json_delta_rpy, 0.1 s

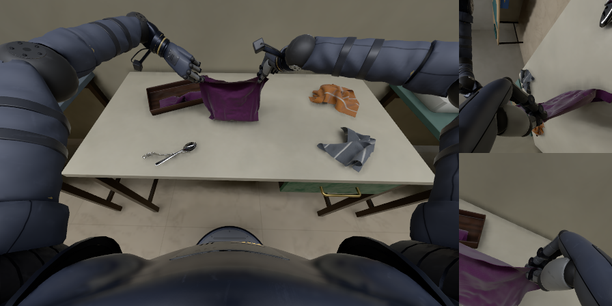R 677 -119 1063, 24 25 -94, 97 -7 23, 0, tips 16 41 125, 23 49 125, 6 47 125, -10 43 56, -22 42 51. L 679 116 1061, 45 -57 -69, 84 54 10, 0, tips 13 -45 124, 25 -47 125, 7 -54 128, -10 -43 56, -22 -42 51. Base. Head 0 57. Camera 120 0 1401, 54 0 -84, 0 -100 0

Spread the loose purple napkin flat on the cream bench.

{"right": {"position": {"x": -6.2, "y": -0.1, "z": -8.8}, "rotation": {"roll": 0.0, "pitch": -0.7, "yaw": 0.2}}, "left": {"position": {"x": -5.9, "y": -0.1, "z": -8.5}, "rotation": {"roll": 0.4, "pitch": -0.5, "yaw": -1.5}}}
